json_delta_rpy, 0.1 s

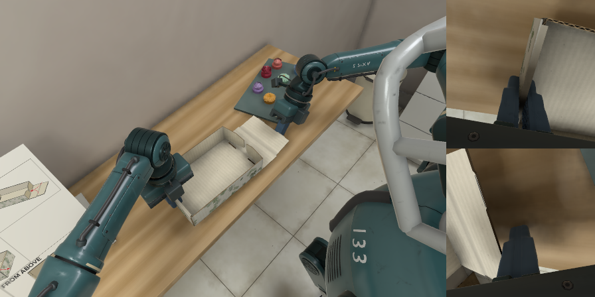R 418 -186 850, 4 50 -86, -4 -86 -50, 0. L 460 138 896, 0 1 -100, -6 -100 -1, 6. Base. Camera 142 222 1477, 47 -37 -80, -70 -70 -9

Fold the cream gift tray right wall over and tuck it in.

{"right": {"position": {"x": -0.1, "y": 4.7, "z": 6.0}}, "left": {"position": {"x": 0.1, "y": -0.1, "z": -13.4}, "grip": 0.00}}
